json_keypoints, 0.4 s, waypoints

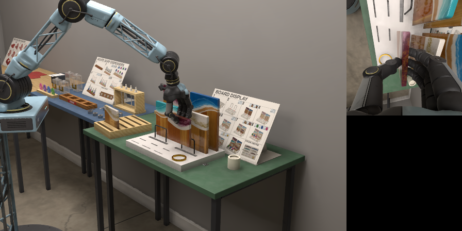R 824 -99 201, 17 17 -97, 81 54 24, 10, tips 0 -19 175, 30 14 178, 0 15 178, -30 15 178. Base. Camera 595 -2060 812, 10 95 -29, 99 -10 0
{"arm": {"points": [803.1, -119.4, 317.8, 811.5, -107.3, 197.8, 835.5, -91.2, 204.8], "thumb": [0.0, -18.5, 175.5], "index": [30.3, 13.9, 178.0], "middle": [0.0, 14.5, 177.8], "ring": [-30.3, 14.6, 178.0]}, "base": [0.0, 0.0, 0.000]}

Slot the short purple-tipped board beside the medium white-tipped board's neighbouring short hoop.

{"arm": {"points": [822.9, -128.2, 295.4, 836.3, -113.8, 176.7, 852.4, -103.0, 181.5], "thumb": [0.0, 1.3, 166.7], "index": [30.3, 1.6, 173.2], "middle": [0.0, 4.9, 174.0], "ring": [-30.3, 3.7, 174.1]}}
